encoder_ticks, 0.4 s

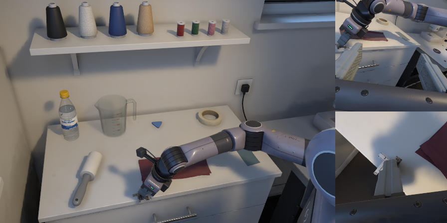R joints 79 17 -83 77 -124 75 55, 593 -67 19, 46 6 -89, 13 -99 0, 0. L joints 11 28 0 124 -77 70 -37, 380 122 158, 19 -98 -7, -97 -20 13, 94. Torso joints 334. Camera 247 466 772, 38 -74 -56, -87 -49 5
2944,2236,1109,2926,640,2906,2674,0,2169,2370,2053,3459,1174,2839,1625,94,334

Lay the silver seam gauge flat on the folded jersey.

2956,2203,1110,2916,615,2981,2815,60,2169,2371,2053,3460,1174,2839,1625,94,334
